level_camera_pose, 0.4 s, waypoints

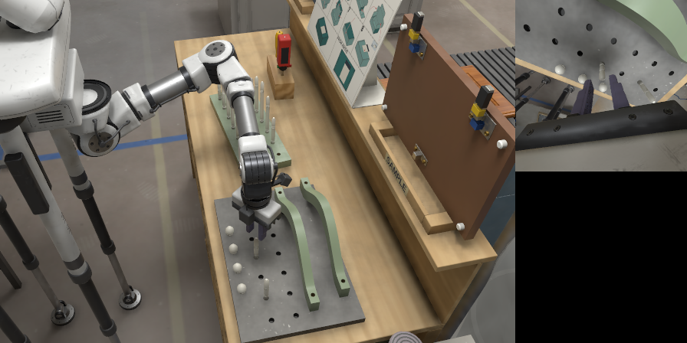R -3 947 707, 0 100 1, 78 1 -63, 28. Camera 1079, 0 72 69, 100 0 0
R499737427500600501578501437028

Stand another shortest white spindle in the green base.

R499751426500600500577500436028
